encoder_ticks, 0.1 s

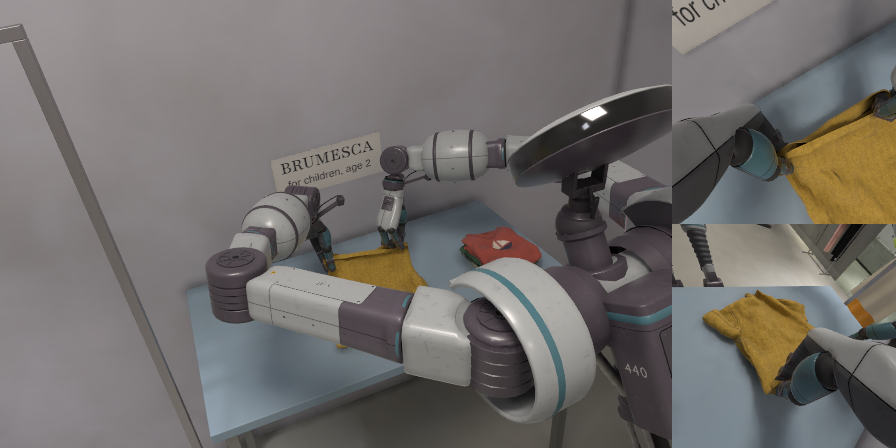R joints 114 23 -91 71 109 -79 -74, 800 -22 108, 12 -21 -97, -48 85 -24, 0, tips 22 51 153, 31 66 156, 6 62 154. L joints 120 43 -101 84 89 -63 37, 825 198 105, -37 -7 -92, -92 15 36, 0, tips 23 -49 154, 32 -65 156, 9 -62 156. Torso joints 421. Base. Camera -385 609 1030, 80 -30 -53, -42 -90 -13
3344,2311,1014,2858,3289,1147,1206,0,22,51,153,31,66,156,6,62,154,3416,2533,896,3002,3057,1329,2465,0,23,-49,154,32,-65,156,9,-62,156,421,0,0,2048

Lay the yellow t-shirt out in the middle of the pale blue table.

3328,2290,1013,2807,3281,1150,1173,0,26,85,138,28,41,144,7,51,148,3403,2506,883,2949,3073,1343,2437,0,26,-86,138,28,-41,145,7,-49,149,422,0,0,2048
